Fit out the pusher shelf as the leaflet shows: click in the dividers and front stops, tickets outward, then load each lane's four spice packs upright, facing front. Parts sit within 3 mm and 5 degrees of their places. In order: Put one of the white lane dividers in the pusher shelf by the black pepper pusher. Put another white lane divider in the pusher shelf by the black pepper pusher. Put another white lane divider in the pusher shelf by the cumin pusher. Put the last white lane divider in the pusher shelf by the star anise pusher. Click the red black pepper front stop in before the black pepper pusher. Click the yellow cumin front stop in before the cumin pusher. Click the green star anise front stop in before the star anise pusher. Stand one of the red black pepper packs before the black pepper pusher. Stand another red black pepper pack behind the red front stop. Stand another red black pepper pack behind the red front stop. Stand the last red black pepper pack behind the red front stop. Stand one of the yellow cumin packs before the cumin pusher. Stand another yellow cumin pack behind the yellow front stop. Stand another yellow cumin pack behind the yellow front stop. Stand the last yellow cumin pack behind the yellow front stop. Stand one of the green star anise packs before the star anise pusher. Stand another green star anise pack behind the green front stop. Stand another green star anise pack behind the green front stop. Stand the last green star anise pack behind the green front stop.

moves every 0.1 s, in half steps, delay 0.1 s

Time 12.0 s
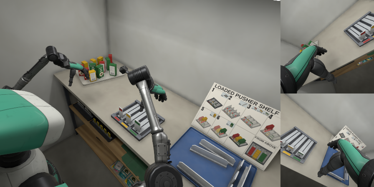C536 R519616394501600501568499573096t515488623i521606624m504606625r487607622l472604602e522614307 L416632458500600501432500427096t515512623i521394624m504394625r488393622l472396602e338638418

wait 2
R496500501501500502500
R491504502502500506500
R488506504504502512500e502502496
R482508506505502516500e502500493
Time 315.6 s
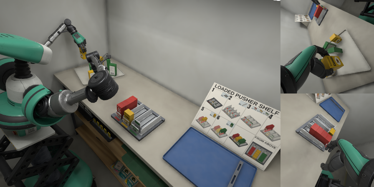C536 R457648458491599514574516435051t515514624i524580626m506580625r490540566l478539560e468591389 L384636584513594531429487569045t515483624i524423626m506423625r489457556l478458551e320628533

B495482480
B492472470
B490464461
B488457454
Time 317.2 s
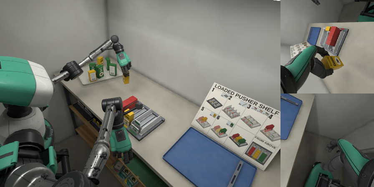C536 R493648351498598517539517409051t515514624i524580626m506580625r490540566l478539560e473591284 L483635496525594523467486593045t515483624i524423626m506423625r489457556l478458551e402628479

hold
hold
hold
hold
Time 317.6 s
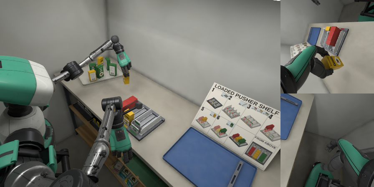C536 R493648352498599516538516409051t515514624i524580626m506580625r490540566l478539560e473591284 L482636497526594522467487593045t515483624i524423626m506423625r489457556l478458551e402628479

hold
hold
L498500471500496500500
L499498438500490500500
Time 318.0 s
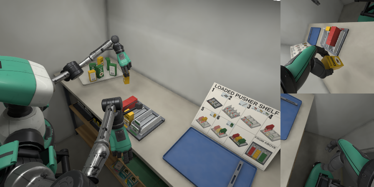C536 R493648352498599517538516409051t515514624i524580626m506580625r490540566l478539560e473591284 L482636497526594522467487593045t515483624i524423626m506423625r489457556l478458551e402628479

L499498411500486500500
L498498397498484501500
L497500390498482501500
L499500388498482501500
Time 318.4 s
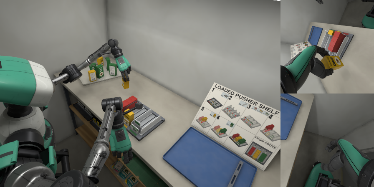C536 R493648352498599517538516409051t515514624i524580626m506580625r490540566l478539560e473591284 L482636479523594525458487590045t515483624i524423626m506423625r489457556l478458551e399635480

L501500387497482500500
L501500387497482500500e512506493
L499500388498482501500
L499500388498482501500
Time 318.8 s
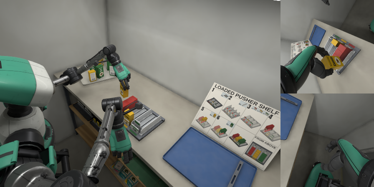C536 R493648352498599517538516409051t515514624i524580626m506580625r490540566l478539560e473591284 L482636455519594527446487583045t515483624i524423626m506423625r489457556l478458551e400638479

L497500390498484501500
L498500394498484501500
L499506406499486498500
L499518421499488498500
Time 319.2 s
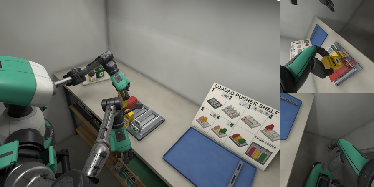C536 R493648352498599517538516409051t515514624i524580626m506580625r490540566l478539560e473591284 L482636432515594529436487575045t515483624i524423626m506423625r489457556l478458551e408638475

L499534446498490501500
L499548466498494501500
L499550478
L499542488
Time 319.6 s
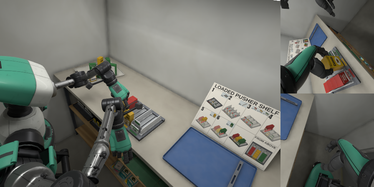C536 R493648352498599517538516409051t515514624i524580626m506580625r490540566l478539560e473591284 L482643419513595530430487570045t515483624i524423626m506423625r489457556l478458551e412640471

L498528494500498500500
L498516497
L499508498
hold
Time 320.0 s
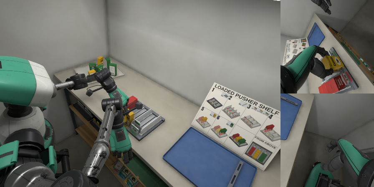C536 R493648352498599517538516409051t515514624i524580626m506580625r490540566l478539560e473591284 L482650417512595530429487570045t515483624i524423626m506423625r489457556l478458551e410644471

L500500500
hold
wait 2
L516502511503500500500
L530504523508498501500
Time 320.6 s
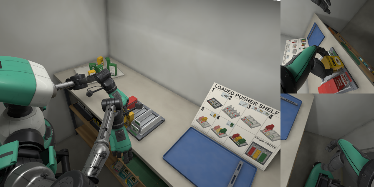C536 R493648352498599517538516409051t515514624i524580626m506580625r490540566l478539560e473591284 L482651417512595530429487570045t515483624i524423626m506423625r489457556l478458551e410644471

L533504528509498498500
L529506526506500495500
L526506528507500492500
L528506531508500491500
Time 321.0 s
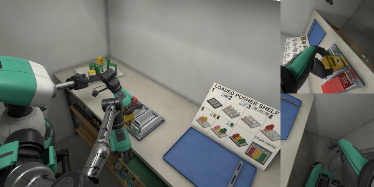C536 R493648352498599517538516409051t515514624i524580626m506580625r490540566l478539560e473591284 L489652422513593535429484568045t515483624i524423626m506423625r489457556l478458551e412643471

L528506531508500491500
L526508525507500492500
L516516515
L506524508503500498500
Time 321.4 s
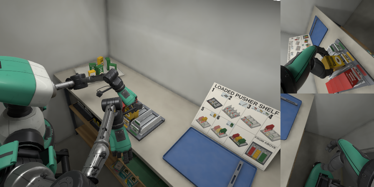C536 R493648352498599517538516409051t515514624i524580626m506580625r490540566l478539560e473591284 L495653428518590540428484568045t515483624i524423626m507423625r489457556l478458551e411643471

L500530503503500498500
L499534498e488510507
L498534497t506458485i497524494
L498532497498500501500
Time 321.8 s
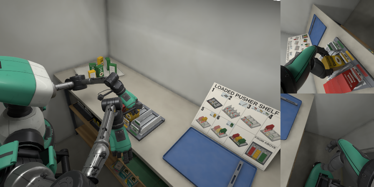C536 R493648352498599517538516409051t515514624i524580626m506580625r490540566l478539560e473592284 L495659429519589541428484568045t515483624i524423626m507423625r489457556l478458551e409646472

L499528498
L499522498497498502500
L496516498495498504500
L495510496495500504500
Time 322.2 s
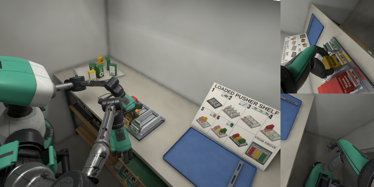C536 R493648352498599517538516409051t515514624i524580626m506580625r490540566l478539560e473592284 L495665428517590539428484568045t516483624i524423625m506424625r489457556l478458551e408648472

L495508496496500505500
L496508495496500505500
Lt503458485m500519494
L498508497
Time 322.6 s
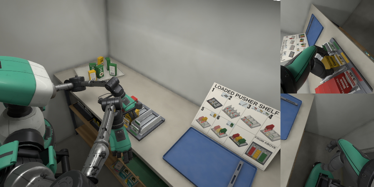C536 R492648352498599517538516409051t515514624i524580626m506580625r490540566l478539560e473592284 L494666428515592536428485568045t517483624i523423625m506424625r489457556l478458551e407649472

hold
hold
hold
L499504498t501477495i499512498m500510497
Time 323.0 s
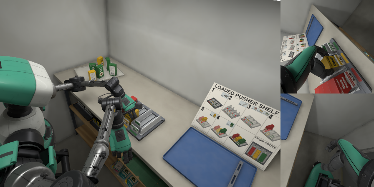C536 R492648352498599517538516409051t515514624i524580626m506580625r490540566l478539560e473592284 L494666427515592536428485568045t516484624i523423625m506424625r489457556l478458551e407649472

L499500498t501500500i500500501m500501500
Lt500501500i500499500m500499500
L500498500t500501500i500498500m500498500
L502492499t499500500i500498500m500498500
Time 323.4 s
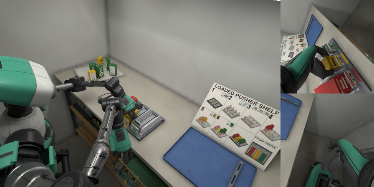C536 R493648352498599517538516409051t515514624i524580626m506580625r490540566l478539560e473592284 L494666427515592536428485568049t517487625i523422626m506423625r489457556l478458551e408649472

L502484499t500501500i500497500m500497500
L502474499t499504500i500495500m500495500r500500503l501502502
L500466497t499503499i500498499m500496500r500501504l500501502
L499462498t499501500i501500500m500499501r500502507l500501504
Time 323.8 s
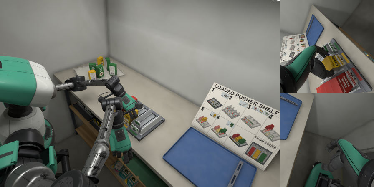C536 R493648352498599517538516409051t515514624i524580626m506580625r490540566l478539560e473592284 L494663427515592536428485568055t516489625i523418626m506420625r489457556l478458551e409647472

L500458500t499498500m500501500l500501503
L501456502r500499504l501502505
L500458500r500500502
L500466500t500499500r500500502l501501503
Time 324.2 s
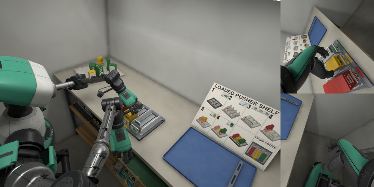C536 R493648352498599517538516409051t515514624i524580626m506580625r490540566l478539560e473592284 L494654427515592536428485568055t515489624i524418626m506419625r490459563l478460556e411643471

L500474500
L500486500l500500502
Lr500501501l500500501
hold
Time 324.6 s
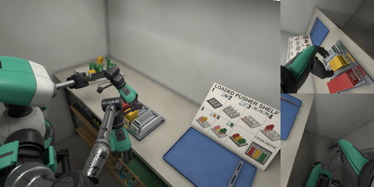C536 R493648352498599517538516409051t515514624i524580626m506580625r490540566l478539560e473592284 L494648427514592536428485568055t515488624i524418626m506419625r490459565l479461559e413641470

hold
R500496500 L499494498
R499486498e508506497 L497484500e499488496
R497472500e509502496 L497470500e496478491
R496460498502500499500e508492497 L499460498e495466486
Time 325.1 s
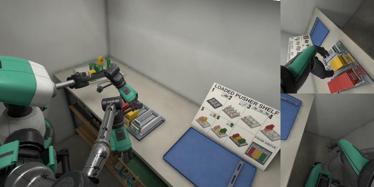C536 R493647352498599517539516409051t515514624i524580626m506580625r490540566l478539560e473592284 L494647427514592536428485568055t515488624i524418626m506419625r490460566l478461560e413640470

R496452498e506486498 L496454498e494460485
R499446498e503478500 L497444500502500499500e494454485
R500450500e500470503 L500448500e495454486
R500458500e497466502 L500458500500500500500e493458488
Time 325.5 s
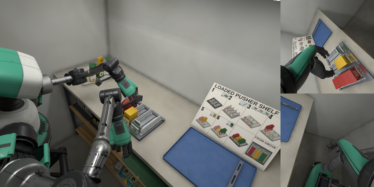C536 R492636351499598517539516409051t515514624i524580626m506580625r490540566l478539560e474589284 L493636427515592536428485568055t515488624i524418626m506419625r490460566l478461560e412631467

R501460502e494460502 L500460500e492458489
R500460500e494456502 L500460500e493456490
R500460500e493458500 L500460500e493458490
R500458500e494460502 L500460500e494460489
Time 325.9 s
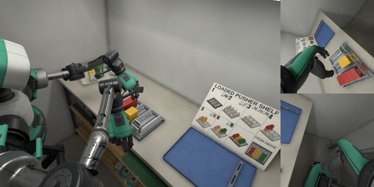C536 R492627352499599517539516409051t515514624i524580626m506580625r490540566l478539560e473580284 L493626427515592536428485568055t515488624i524418626m506419625r490460566l478461560e410621464

R500458500e494460502 L501460502e494460489
R500458500e494460502 L501458502e496458491
R500462500e494462502 L500462500e496460491
R500462500e497462502 L500462500e496462491
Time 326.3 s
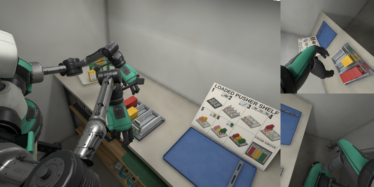C536 R492618352499599517539516409051t515514624i524580626m506580625r490540566l478539560e472572284 L494617427515592536428485568055t515488624i524418626m506419625r490460566l478461560e409612462

R501460502e497460502 L500460500e496460491
R500460500e497458502 L500460500e497460490
R500466500e497458502 L500466500e496464491
R500476500498500501500e497464502 L500476500498500501500e496470491
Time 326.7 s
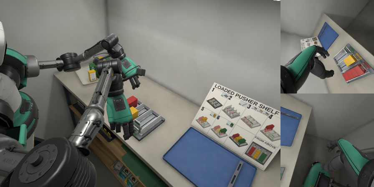C536 R493609352499599517539516409051t515514624i524580626m506580625r490540566l478539560e471563284 L494609427515592536428485568055t515488624i524418626m506419625r490460566l478461560e408604460

R500488500 L500490500e498488494
hold
L501502502
hold
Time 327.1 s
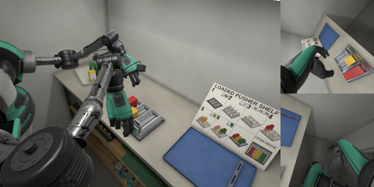C536 R492606352498599516538516409051t515514624i524580626m506580625r490540566l478539560e470558285 L494606427514592536428485568055t515488624i524418626m506419625r490460566l478461560e408601459

hold
hold
B502504501
B508516503
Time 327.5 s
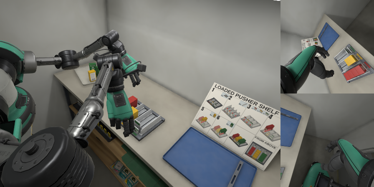C536 R493606352498599516538516409051t515514624i524580626m506580625r490540566l478539560e470558285 L494606427514592536428485568055t515488624i524418626m506419625r490460566l478461560e408601459

B516530506
B521540508
B522543509
B520539508
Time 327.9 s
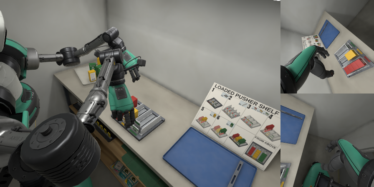C536 R493606365498599517540516410051t515514624i524580626m506580625r490540566l478539560e472558299 L493606440514592537427484567054t515488624i524418626m506419625r490460566l478461560e406601472

B515529506
L499494478503500500500 B507515503
hold
R500500483
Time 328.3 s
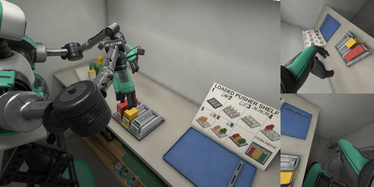C536 R493606385498599515541515410051t515514624i524580626m506580625r490540566l478539560e473558315 L492607460513593535426485566054t515488624i524418626m506419625r490460566l478461560e404601487

hold
hold
L500500513
hold
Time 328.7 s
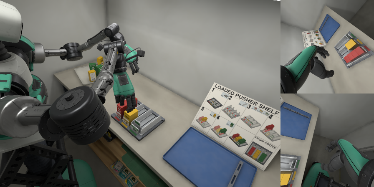C536 R493606382498599517541516410051t515514624i524580626m506580625r490540566l478539560e473558315 L492606457513592537426484566054t515488624i524418626m506419625r490460566l478461560e405600486

R499498496
hold
hold
L486508515498508501500t500502500i500498500m500498500
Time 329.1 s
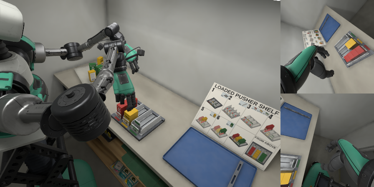C536 R493606382498599516541516410051t515514624i524580626m506580625r490540566l478539560e473558315 L492606458513592537426484565054t515488624i524418626m506419625r490460566l478461560e405600487

L471518534495518504500t500505500i500495500m500495500
L457526550493526508500
L449530556493532510500t500503500
L445532556493536510500
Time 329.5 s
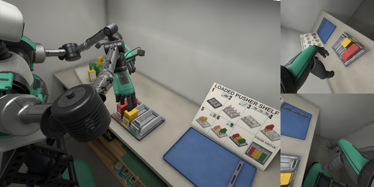C536 R493606383498599516542516410051t515514624i524580626m506580625r490540566l478539560e473558315 L486610463514593533435484574062t515492624i524414626m506415625r490460566l478461560e399603490

L445532556494536509500
L444532559496534511500
L445534561497534512500
L444534562497534512500
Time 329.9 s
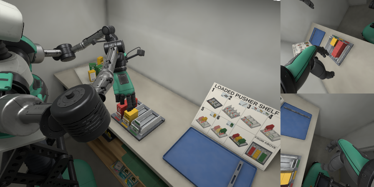C536 R493606382498599516541516410051t515514624i524580626m506580625r490540566l478539560e473558315 L474617475515596525458484589064t515493624i524414626m506414625r490460566l478461560e388607496

L441534561497536512500
L441534561498536514500
L442534563500534513500e467480520
L442532563500534513500e464468525
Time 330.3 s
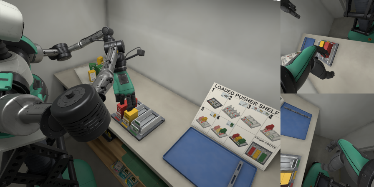C536 R493606383498599516541516410051t515514624i524580626m506580625r490540566l478539560e473558315 L461624488513597519485483597064t515493624i524414626m506414625r490460566l478461560e381608499

L439532563500534513500e465462524
L439534563502534513500e469466518
L441532564504536512500e475468514
L441534564502536513500e478472511
